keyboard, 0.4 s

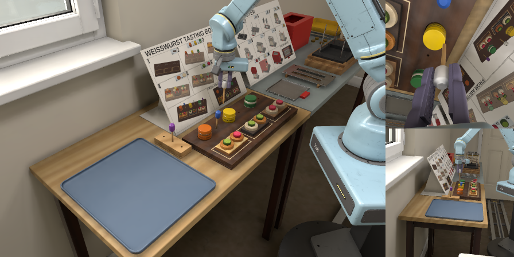R 98 485 950, -1 100 -1, -99 -1 12, 16. Camera 647, 0 57 82, 100 0 0

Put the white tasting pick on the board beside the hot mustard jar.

> d54 f37 w39 x6
